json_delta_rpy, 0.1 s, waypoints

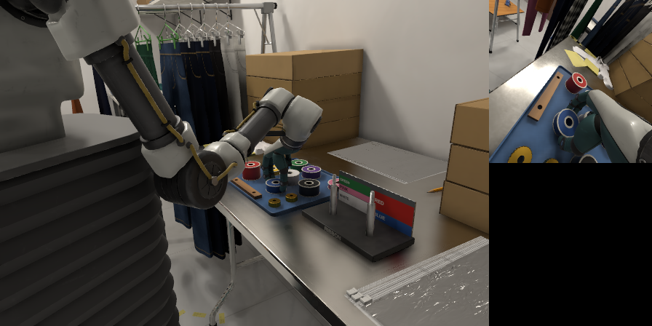R 490 -171 25, 0 0 -100, 50 87 0, 50, tips 15 15 124, 24 79 125, 6 79 125, -10 41 63, -21 39 57. Base. Camera -223 -610 384, 75 57 -34, 59 -81 -6

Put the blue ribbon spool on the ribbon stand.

{"arm": {"position": {"x": -0.3, "y": 0.0, "z": 0.5}, "rotation": {"roll": 0.0, "pitch": 0.0, "yaw": -0.3}, "grip": 0.36, "thumb": {"thumb_x": 0.9, "thumb_y": 16.4, "thumb_z": -2.4}, "index": {"index_x": -0.8, "index_y": -9.8, "index_z": -1.0}, "middle": {"middle_x": 0.0, "middle_y": -8.8, "middle_z": -1.8}, "ring": {"ring_x": 0.0, "ring_y": 0.1, "ring_z": -2.3}, "little": {"little_x": 1.0, "little_y": 0.0, "little_z": -1.6}}, "base": {"forward": -0.2, "left": 0.2, "turn_left": 0.0}}
